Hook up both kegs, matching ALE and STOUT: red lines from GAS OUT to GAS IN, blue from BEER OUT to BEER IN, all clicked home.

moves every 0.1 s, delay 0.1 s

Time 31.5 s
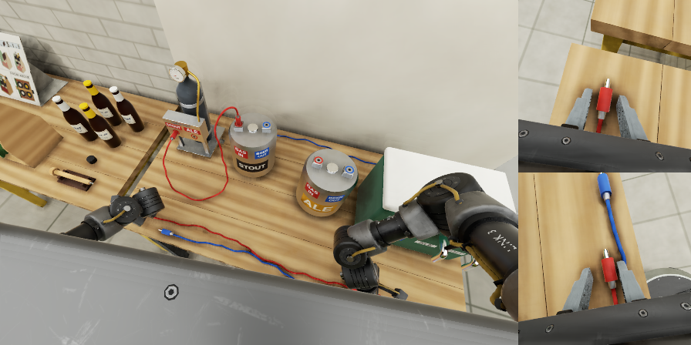C560 R585710262550585484470499405037e590610294 L384711331447583518532500595037e376627266

R502505500501500500463 L500502500500500500463
hold
hold
hold
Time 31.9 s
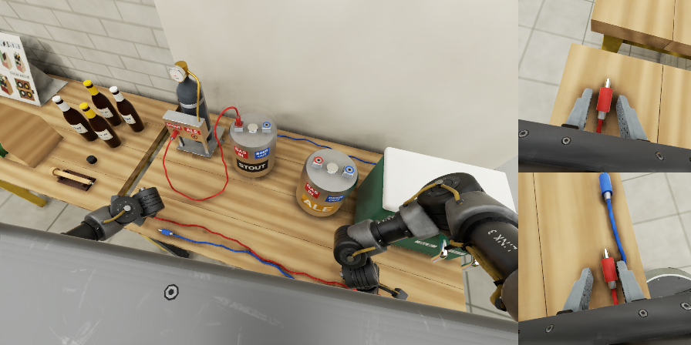C560 R585710262549585483469498405031e590610294 L384711331447583518532500595029e376627266

hold
hold
hold
hold
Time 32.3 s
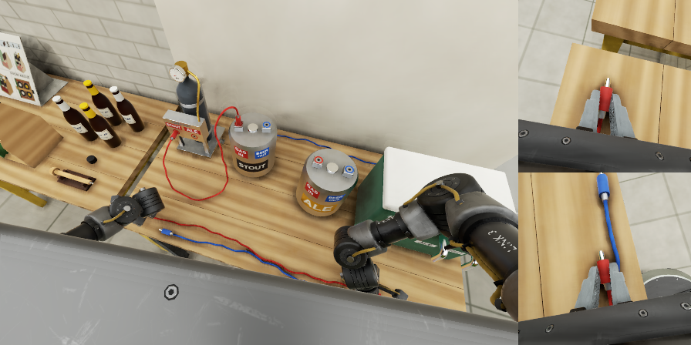C560 R585710262549585482469498405016e591610294 L384711331447583518532500595015e376627266

hold
R498492507503500501500 L504490502
R494479510504501502500e503484512 L507479503500502500500
R489470513506503507500e512473514 L511472505500508500500
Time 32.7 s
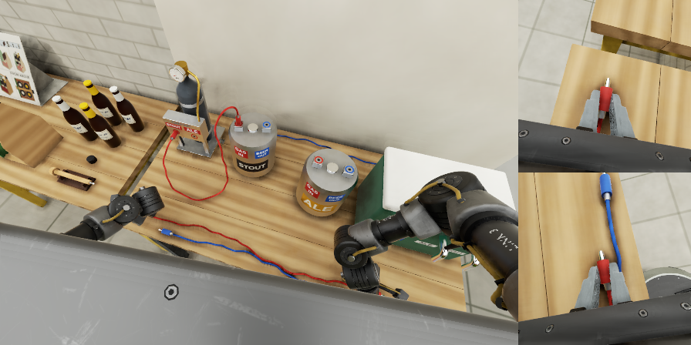C560 R584707263549586484469500405016e591609294 L385708332447583519532499595015e376627265

R485467516508504511500 L512473506500514500500
R483469519511505514500 L513476509500517500500
R483472521511506515500 L514481511500517500500
R483474524511506515500 L515484514500517500500
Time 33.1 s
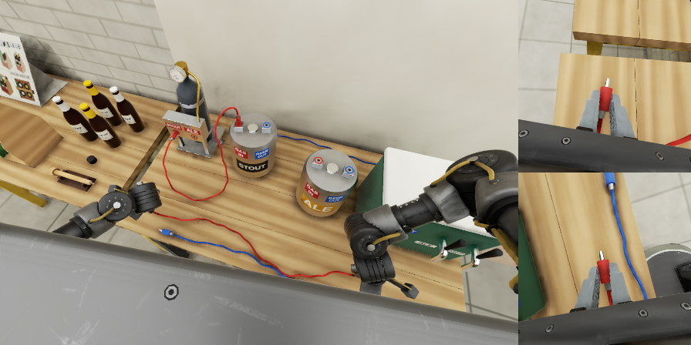C560 R578694270534594494463507407016e598598299 L390698335452583529550499587015e372624264

R482473527511506515500 L516486516500518499500
R481473529512506516500e537476487 L517487517500518499500e493493507
R480472532512506516500e539481480 L517488517500517499500e495494508
R481471534511507515500e535482480 L518489518500517500500e496493510
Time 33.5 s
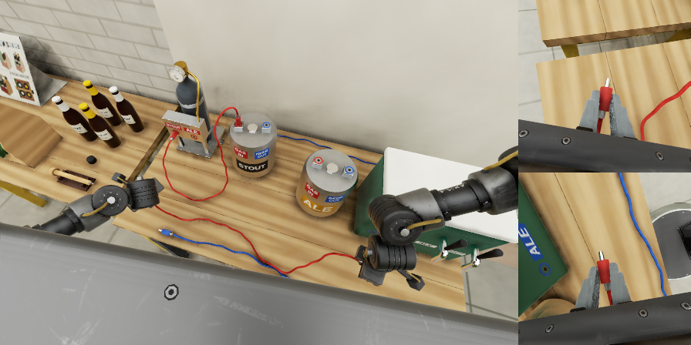C560 R571683281513599507453512413016e612586296 L396691341461583540570499571015e368620267

R480470537511507515500e529481483 L518490519500517500500e496492512
R479471539511507515500e525482484 L518492520500517499500e497493513
R478470541512507515500e523484484 L518492522500518499500e498494514
R479470543511507515500e520487484 L519493522500518499500e500495514
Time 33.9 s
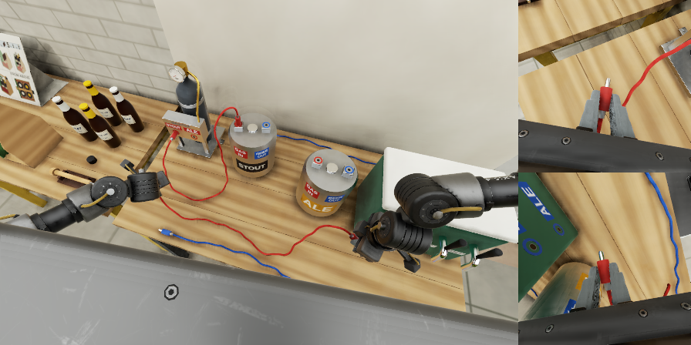C560 R562670297494597522442515420016e623579289 L404687349472583548585499552015e366617272

R479470543511507515500e517490485 L520494522501517499500e501496514
R480471544511508515500e513493488 L520494522501517499500
R480471546512508515500e510497489 L519494522500517500500
R481472547512509515500e508500490 L519494522500518500500
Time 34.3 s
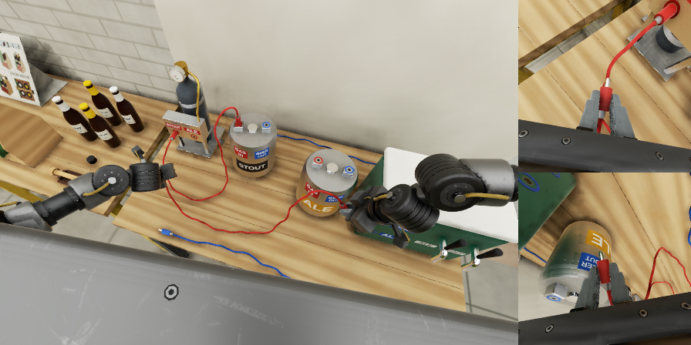C560 R554657315478590539430514430016e630575285 L412684358485583554596498530015e367615278

R482474546511509514500 L519495522500518499500
R483476545511509514500 L518496522500517499500
R484478544512509514500 L517497522500517499500
R486482541512509514500 L517497521500517500500
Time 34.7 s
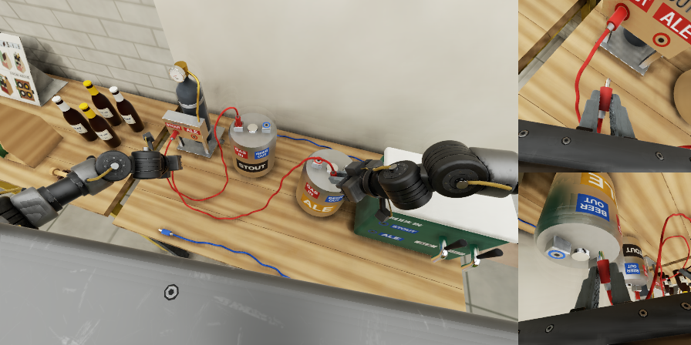C560 R547646334468577556420509441016e631575282 L420681367499583556600498505015e369614284

R488486537512509513500 L517496521500517500500
R491492532512510513500e496526491 L516497520500518499500
R493498527511510512500 L513498520500517499500
R496506518509508508500 L511499520501513500500
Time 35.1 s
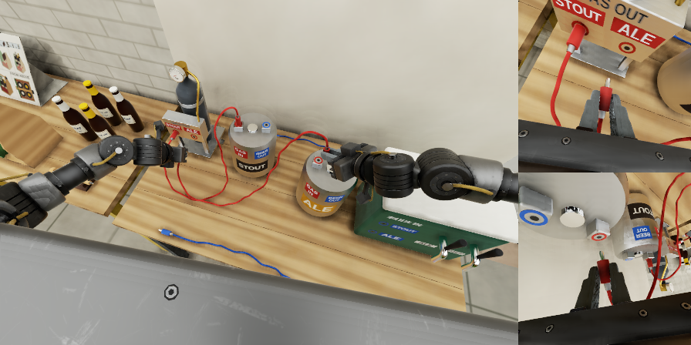C560 R543640349464560571412503453016e630583279 L426680376513583555598497480015e371612291

R497511510506505505500 L509499519501509500500
R499510504 L506500512500505500500
R500506501501501501500
hold
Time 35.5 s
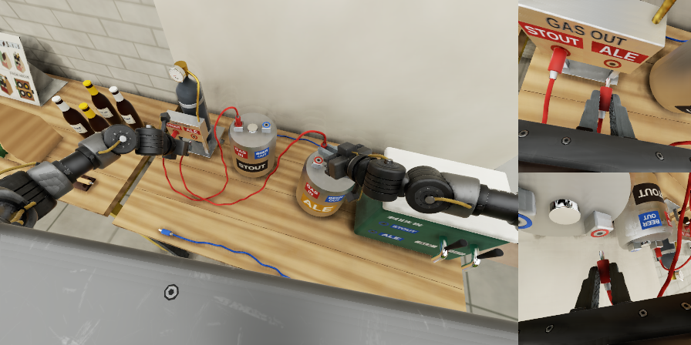C560 R542642353465552578409500459016e628592276 L430679382520582553595497469015e375611297

R499502498
hold
hold
hold
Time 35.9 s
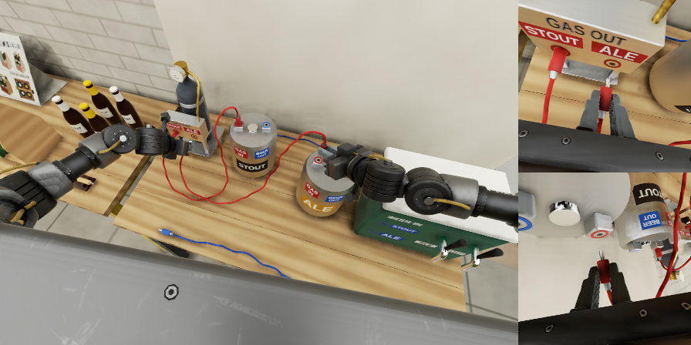C560 R542643353466552578409500459016e628593276 L430679382520582553595497469015e375611297

R500501500
hold
hold
R498507498501500501500 L503501505500501500500
R497513497 L505501511
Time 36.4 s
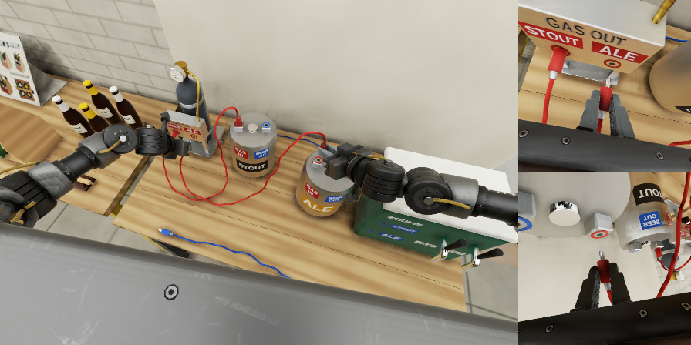C560 R542643353465553578409500459016e628593276 L430679382520582553595497469015e375611297

R498515497 L505500512
R500512499 L504500511
R500510500 L503501509
R499510499 L503501509
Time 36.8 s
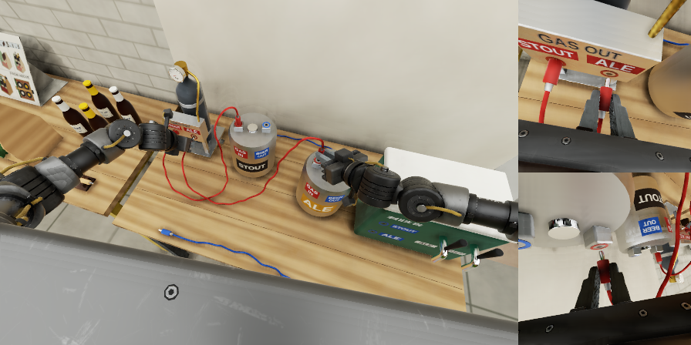C560 R541648352465552578409500459016e626597275 L431679386520583553595497468015e378611300

R500511500 L503500510
R500516500 L504501511
R500523500 L505501515
R499529500 L506501518
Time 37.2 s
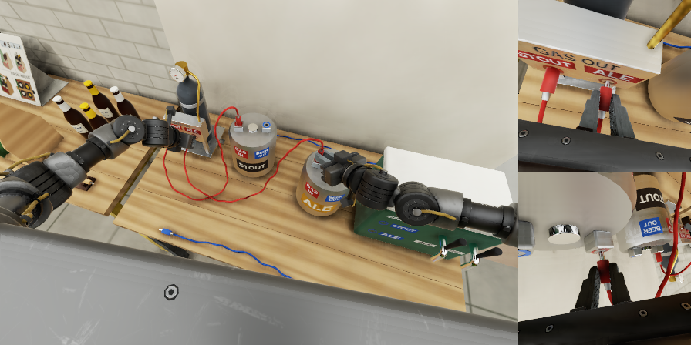C559 R542649354465549580408500460016e626599275 L432679390520583552595498468015e381611305

R499530500e495504503 L505501516
L505501514
R499510502 L503501507
R499498502 L501501502
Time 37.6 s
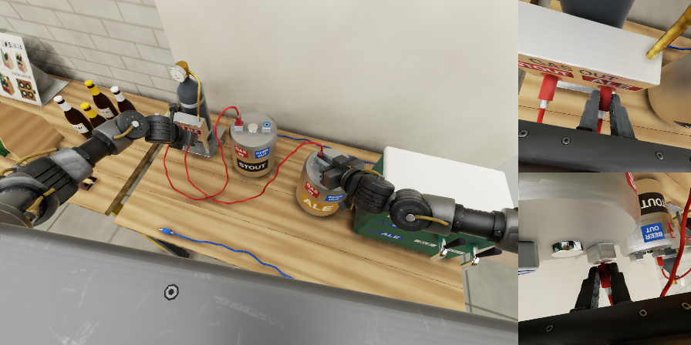C559 R542654353465549580408500460016e624601275 L433679393519583552595498468015e383611307

R499495501 L500501499
R499493501 L500501498
L500501498
R499494501 L500501498
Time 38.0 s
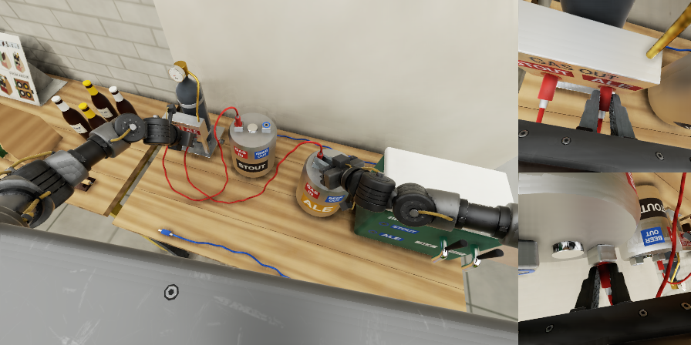C560 R541653351465553577409500459016e625599274 L433679390520583553595497469015e381611303

hold
hold
R500501501
R499507501
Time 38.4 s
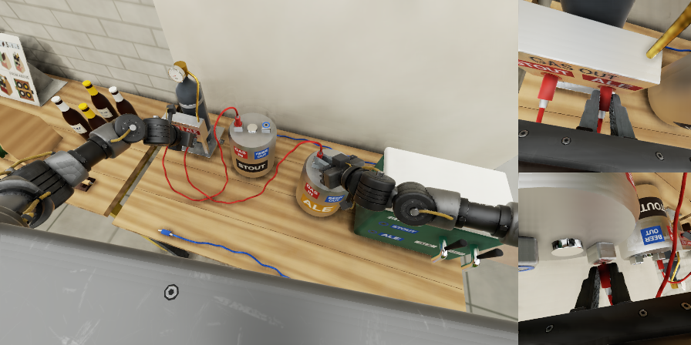C560 R541653352465553577409500459016e625599274 L433679391520583553595497469015e381611303

R499515501
R499522501
R499521501
R500519501
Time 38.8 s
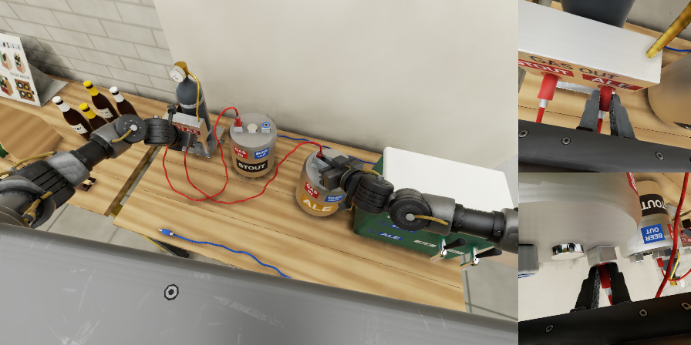C559 R541654353465549580409500460016e624602274 L433680392519582553595498469015e382611305

R500512501
R499506501
R499504501e501493507 L500500498
hold
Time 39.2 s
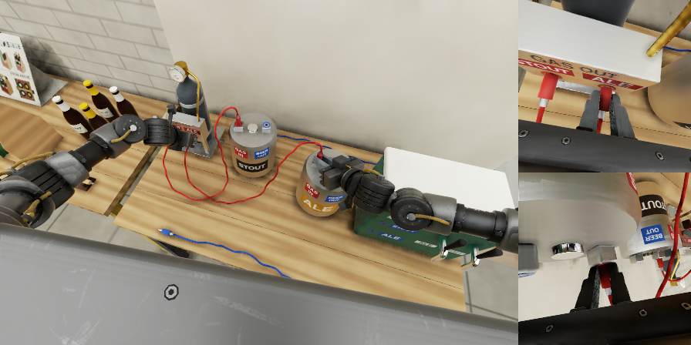C560 R541654352465550579409500460016e624602273 L433679391520582553595497469015e381611304

hold
hold
R499502501
R499499501
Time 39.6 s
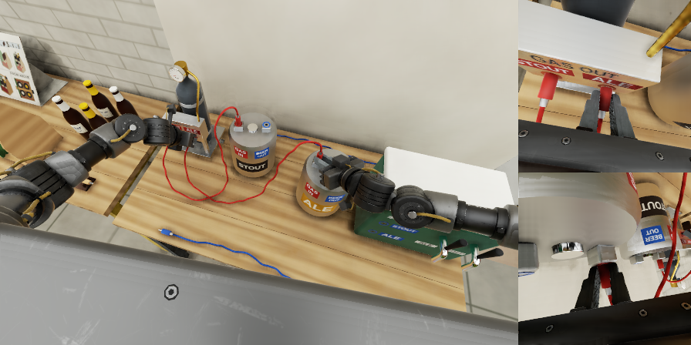C560 R541654352465551579409500459016e625600274 L433679391520582553595497469015e381611304

hold
hold
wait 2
R499499500501500501521 L499501498500500500521
hold
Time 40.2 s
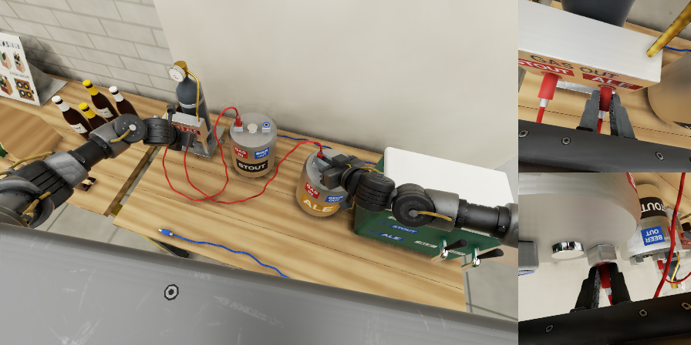C560 R541654352465552578409500459016e625599274 L433679391520582553595497469015e381611303

hold
hold
hold
hold
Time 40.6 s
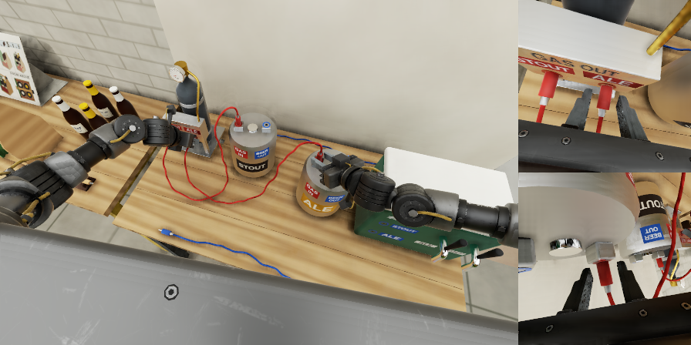C560 R541653352465551578409499459037e625600274 L433679390520582553595497469036e381611303

hold
hold
L500500500
hold
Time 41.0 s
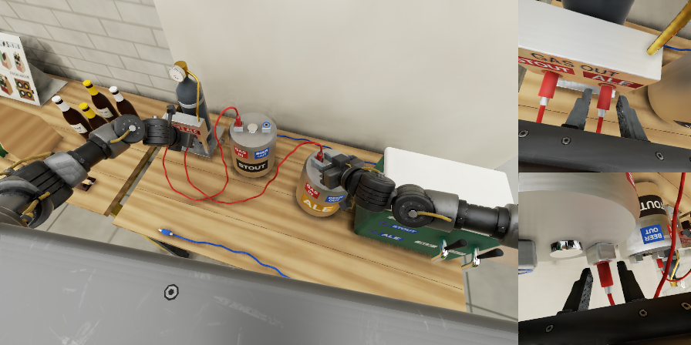C560 R541653352465551578409499459037e625600274 L433679390520583553595497469036e381611303

R500501500
hold
R500500501
R499498503
hold
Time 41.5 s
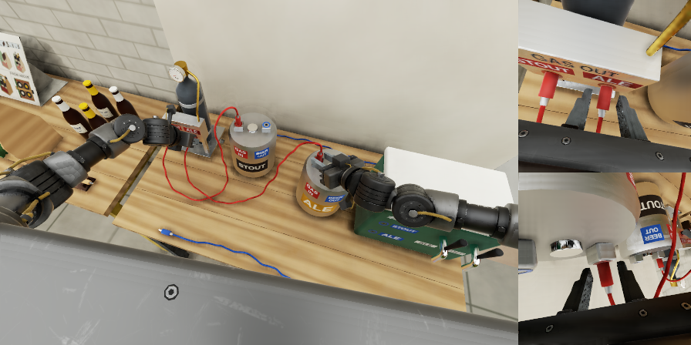C560 R541653352465551578409499459037e625600274 L433679390520582553595497469036e381611303

R499499501
hold
R500501500500500500464
hold
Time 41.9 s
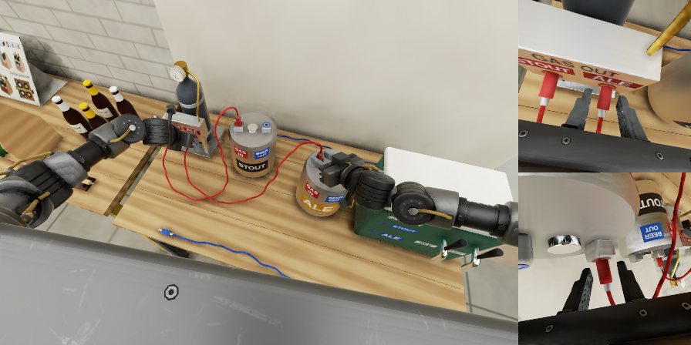C560 R541652353465551578409499459037e625599275 L433679390520582553595497469036e381611303

hold
hold
hold
hold
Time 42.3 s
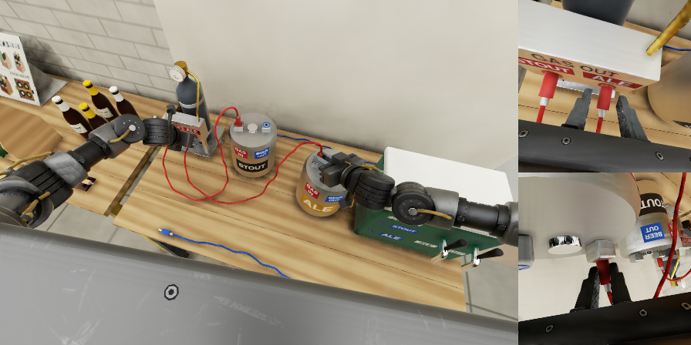C560 R541652353465551578409499459016e625599275 L433679390520582553595497469036e381611303

R500500500
R500497500
R500494500
R500488500500500500500
R500482499 L500500499
R500480499
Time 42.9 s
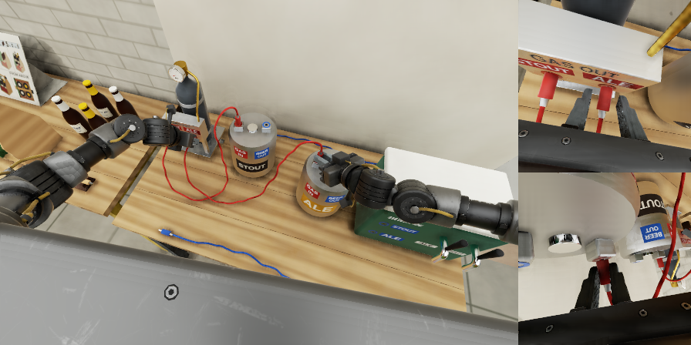C560 R541651352465553577409499459016e625598275 L433679390520583553595497469036e381611303

R500487498
R500491500
R500495501
hold
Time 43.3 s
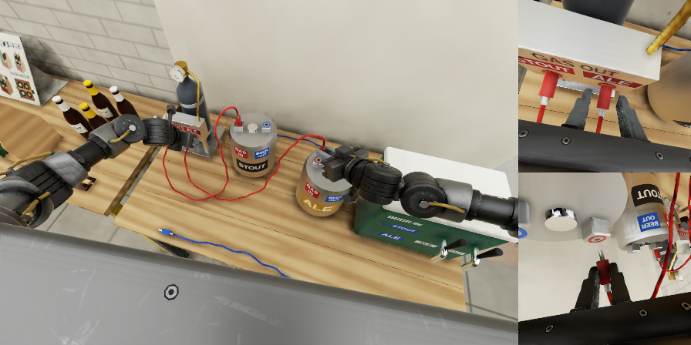C560 R541644353465551578409500459016e627595276 L433679391520582553595497469036e381611303

hold
hold
hold
hold
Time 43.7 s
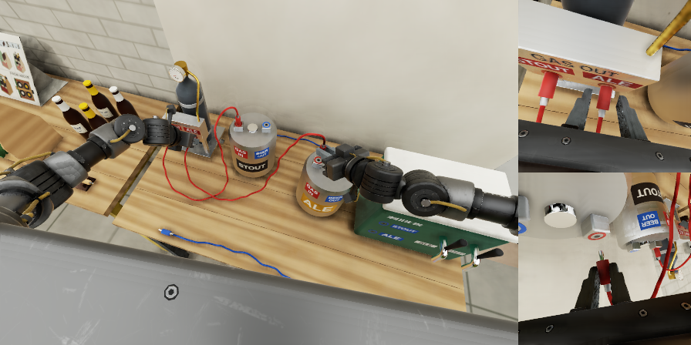C560 R541643353465552578409500459016e627595276 L433679390520582553595497469036e381611303

hold
R500507500
R500512499
R500513499
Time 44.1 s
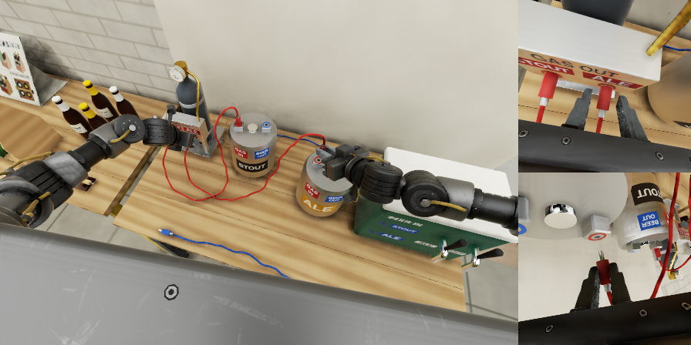C560 R541644353465552578409500459016e627595276 L433679390520583553595497469036e381611303

R501510500500500500500
R500510500e498501501
R500511500
R500512500
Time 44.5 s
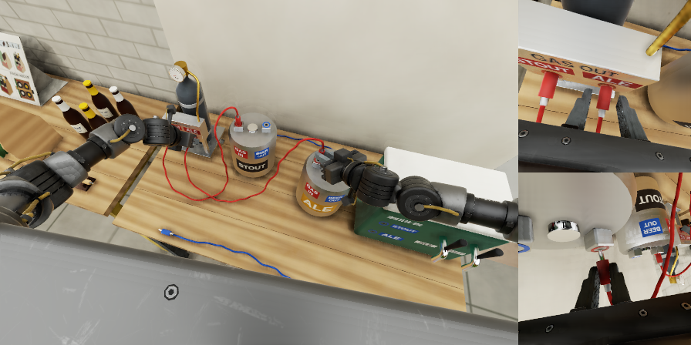C560 R541649353465552578409500459016e626597275 L433679390520582553595497469036e381611303

R501514499
R501519499
R501522499
R500522499
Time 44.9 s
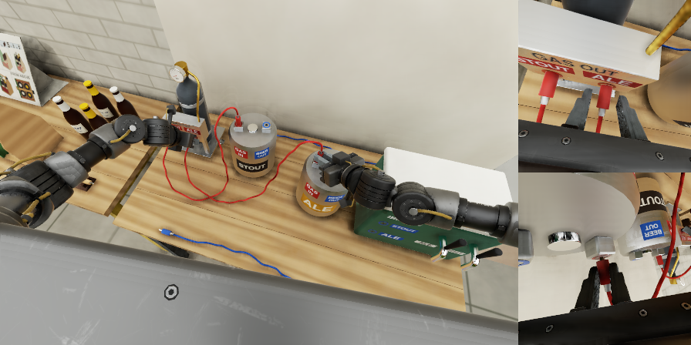C559 R541652354464550579409499459016e625600275 L433679391520582553595497469036e381611304

R500516499
R500511499
R500505499
R500501499
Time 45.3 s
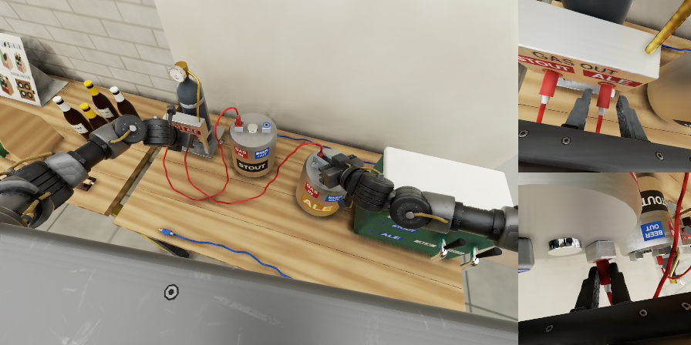C559 R541653354465549580409500460015e624601274 L433679391520582553595497469036e381611304

R500499499
hold
hold
R500503499
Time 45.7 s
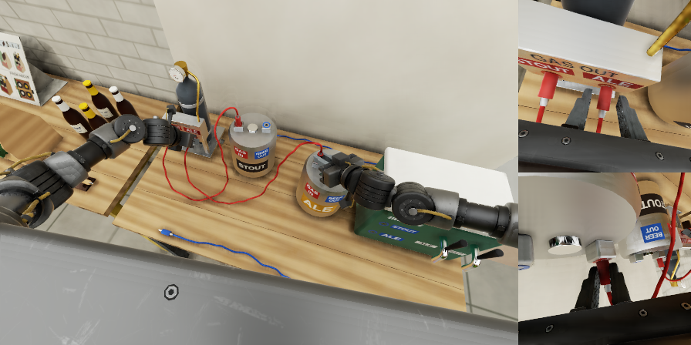C560 R541652353465552578409500459015e625600274 L433679390520583553595497469036e381611303

R500507499
R500512499e498502501
R500516499
hold
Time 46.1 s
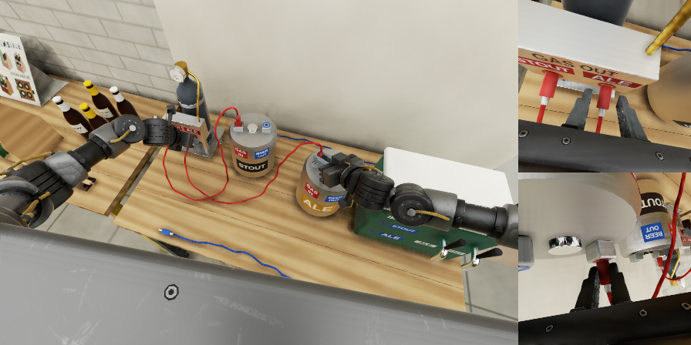C559 R541653354465550579409500459015e624601275 L433679391520582553595497469036e381611304

hold
R501512499
R501507499
R500505499
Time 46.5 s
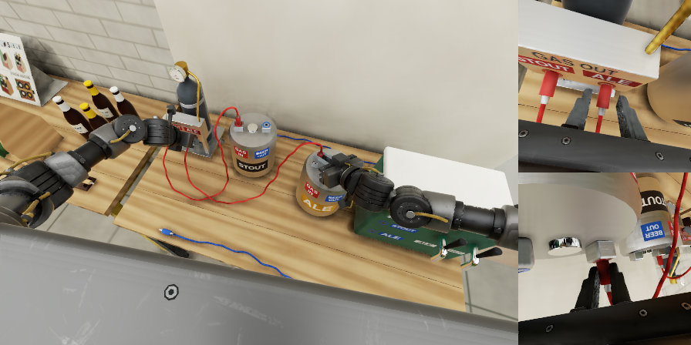C559 R541653354464549580409500459015e624601275 L433679391520582553595497469036e381611304

R500503499
R500501499
hold
R500500499
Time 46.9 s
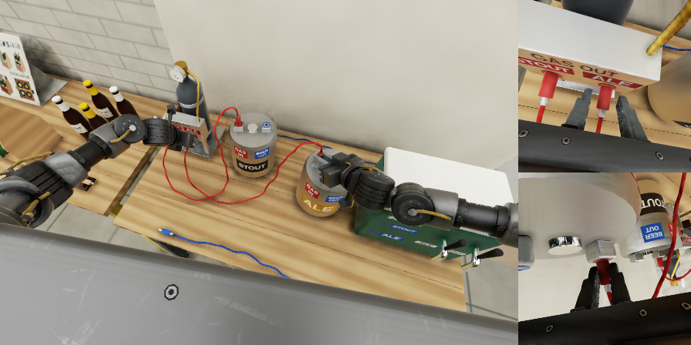C560 R541652353465551578409500459015e625600275 L433679390520582553595497469036e381611303

hold
hold
R500500499500500499521
hold
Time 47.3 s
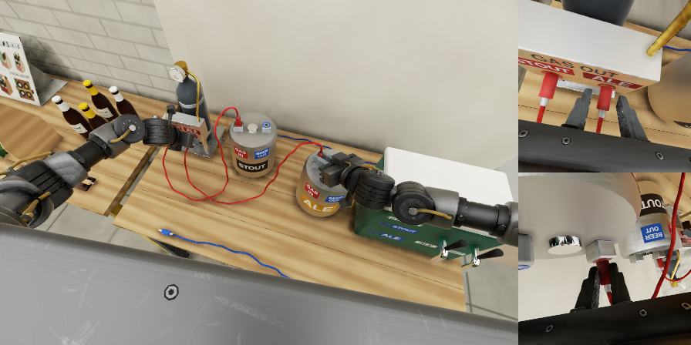C560 R541652353465552578409500459015e625599275 L433679390520583553595497469036e381611303

hold
R501501499
hold
hold
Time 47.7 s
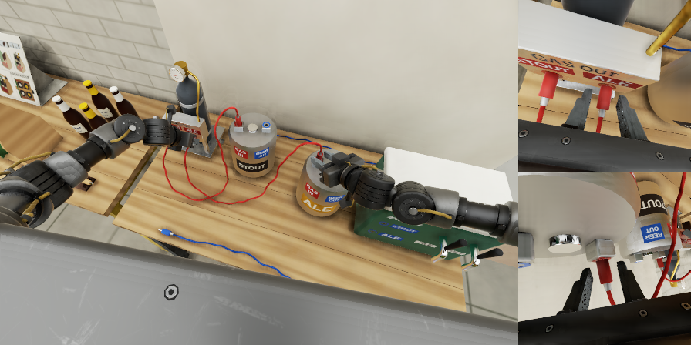C560 R541652353465552578409500459036e625599275 L433679390520582553595497469036e381611303

R503499494 L499497496
R507494483499499500500 L496488488500499500500
R512493470497496497500 L494482479500495499500
R514495461495492493500e523477486 L494481473501490498500
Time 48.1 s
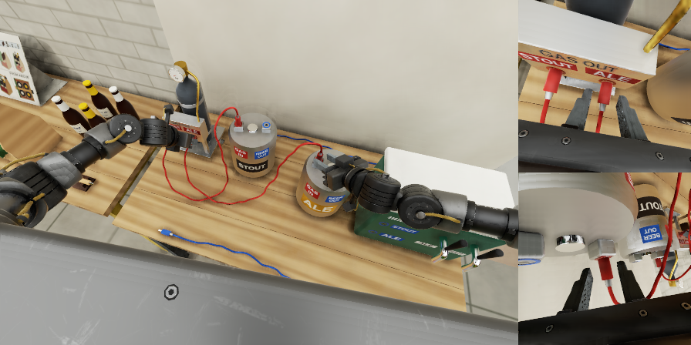C560 R543651348465553577409500458036e627598272 L432676387519582553595497470036e379610301

R515499457493490490500e523472489 L494486470501485498500
R516504459492488489500 L494492471501483499500
R516508460491488488500 L496498471500483499500
R517511458491488487500 L496501471500482498500
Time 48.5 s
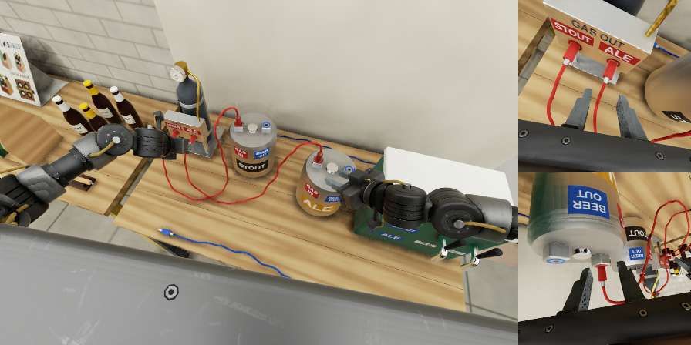C560 R549650332462565566417508445036e636589267 L429670376509581557599495490036e372610295

R519513456491489486500 L496504469500482498500
R521516453491489486500 L496506466500482499500
R523517454491489486500e509484493 L496508466500483499500
R525520453490490486500e508487493 L496510465499483499500
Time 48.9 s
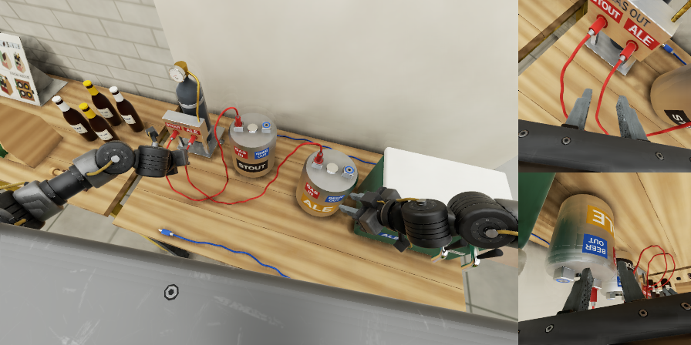C560 R557655313467579552429515432036e641582263 L427671362497581558599493515036e371614288

R527522453491491485500e507491492 L496512465499482498500
R529524452491491485500 L496513464499482499500
R530524453491491485500 L496514464499483499500
R531525455490492486500 L496515464498483499500
